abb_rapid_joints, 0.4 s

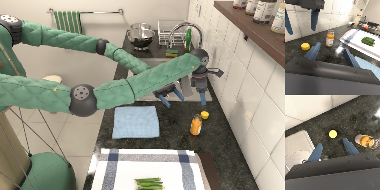R joints 80 6 -65 42 55 -86 -140, 1115 -44 1024, 26 -5 -97, -15 -99 1, 68. L joints 66 31 -74 84 97 -13 148, 981 -48 1003, 53 -82 -19, -84 -54 -4, 76. Torso joints 706. Camera 846 -815 1603, -3 81 -59, 100 3 -1
T_ROB_R: MoveAbsJ [80.4,6.4,-65.1,42.2,55.4,-86.4,-140.0], vmax, fine, tool0;
T_ROB_R: g_MoveTo 68.0;
T_ROB_L: MoveAbsJ [65.6,30.5,-74.4,84.3,97.1,-12.7,148.2], vmax, fine, tool0;
T_ROB_L: g_MoveTo 76.0;
Set_torso [706.0];

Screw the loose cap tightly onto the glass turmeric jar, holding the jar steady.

T_ROB_R: MoveAbsJ [79.9,2.6,-65.7,33.0,54.7,-80.4,-144.6], vmax, fine, tool0;
T_ROB_L: MoveAbsJ [66.8,29.1,-77.1,81.9,93.0,-8.3,156.0], vmax, fine, tool0;
Set_torso [706.8];
